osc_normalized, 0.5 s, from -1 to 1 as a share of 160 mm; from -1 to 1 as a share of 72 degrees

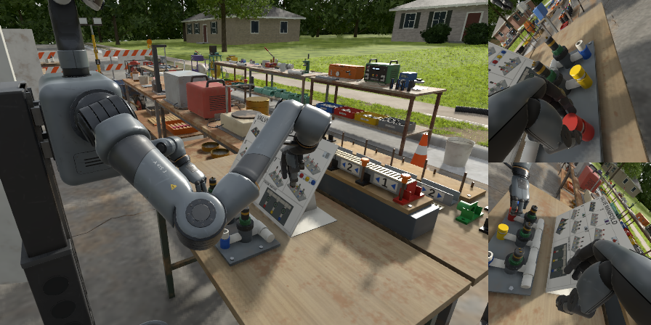R 524 -299 277, 0 0 -100, 42 91 0, 37, tips 16 20 123, 26 74 124, 6 74 125, -13 40 66. L 374 79 77, 1 -1 -100, -45 89 -2, 26, tips 16 -24 123, 25 -66 124, 6 -67 125, -13 -42 57. Base. Camera -14 -903 665, 49 78 -39, 85 -53 0

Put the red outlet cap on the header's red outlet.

[0.000, 0.000, 0.000, 0.000, 0.000, 0.000, 0.22, 0.000, 0.000, 0.000, 0.000, 0.000, 0.000, 0.000, 0.000, 0.000, 0.000, 0.000, 0.000, -0.001, 0.001, -0.003, -0.001, -0.002, 0.007, 0.41, -0.009, 0.105, 0.024, 0.006, -0.048, 0.011, 0.000, -0.062, 0.018, -0.001, 0.004, 0.003, 0.000, 0.000, 0.000]
